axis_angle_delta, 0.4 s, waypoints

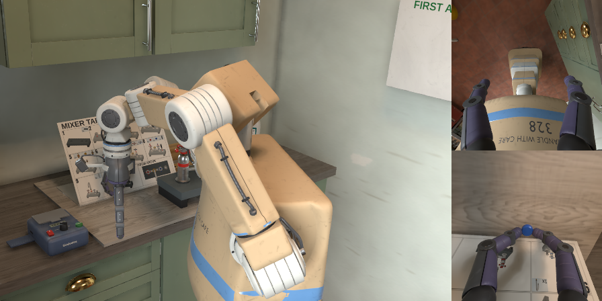R 276 -692 55, 0 0 -100, 87 49 0, 16, tips 0 -16 146, 0 17 146. L 284 -33 307, 0 0 -100, 0 -100 0, 126, tips 0 75 146, 0 -74 147. Base. Camera 311 1015 864, -23 -91 -35, -97 22 6

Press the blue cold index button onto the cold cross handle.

right position: -1.8 5.5 8.0; rotation: 0.03 -0.04 1.00 11.5; gripper: 0.0; thumb: 0.0 1.0 -0.4; index: 0.0 -1.4 -0.5
left position: 0.0 0.0 0.0; rotation: -0.67 -0.71 -0.21 0.1
base: 0.0 0.0 0.0
